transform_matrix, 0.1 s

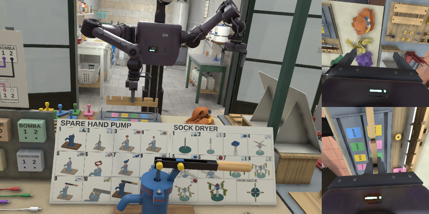R 402 -150 171, 1 0 -100, 100 0 1, 12. L 400 409 420, 0 0 -100, 0 100 0, 110. Base. Camera 1864 -144 664, -94 10 -34, 8 99 8
right matrix: -0.003 1.000 0.008 0.402 1.000 0.003 0.000 -0.150 0.000 0.008 -1.000 0.171; gripper: 0.012
left matrix: -1.000 0.000 -0.003 0.400 0.000 1.000 -0.003 0.409 0.003 -0.003 -1.000 0.420; gripper: 0.110
base: 0.000 0.000 0.000

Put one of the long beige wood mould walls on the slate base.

right matrix: -0.003 1.000 -0.002 0.341 1.000 0.003 -0.001 -0.157 -0.001 -0.002 -1.000 0.183; gripper: 0.000
left matrix: -1.000 0.000 -0.001 0.400 0.000 1.000 -0.001 0.409 0.001 -0.001 -1.000 0.421
